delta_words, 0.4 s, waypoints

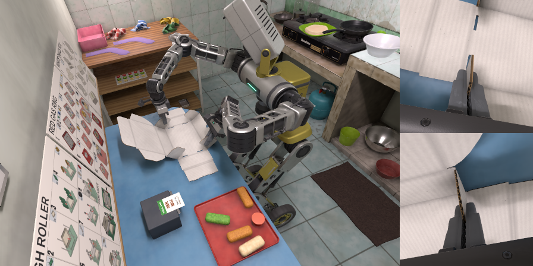R -247 777 936, 2 100 1, -36 0 93, 2. L -41 785 776, -53 82 -21, -36 0 93, 2. Base. Camera 832, -6 68 73, 100 9 0

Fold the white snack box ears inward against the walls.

R right 4 down 2 away 2 tipnear 2 tipleft 5 close 2 L left 19 down 7 near 9 tipaway 10 tipright 26 close 2
